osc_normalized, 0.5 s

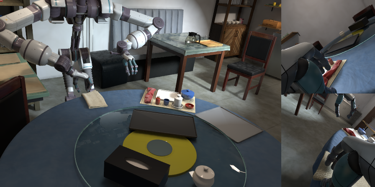R 515 -125 39, 1 10 -99, 6 99 10, 36, tips 21 30 153, 30 86 154, 6 86 154. L 510 253 122, 46 3 -89, -88 -5 -46, 52, tips 22 -23 153, 30 -95 155, 6 -94 154. Base. Camera 2048 -608 794, -76 48 -43, 49 86 9

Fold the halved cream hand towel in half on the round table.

[0.024, -0.043, 0.139, 0.000, -0.001, -0.007, 0.39, 0.000, 0.000, 0.000, 0.000, 0.000, 0.000, 0.000, 0.000, 0.000, -0.074, -0.133, -0.022, -0.001, -0.064, 0.000, 0.12, 0.000, 0.000, 0.000, 0.000, 0.000, 0.000, 0.000, 0.000, 0.000, 0.000, 0.000, 0.000]
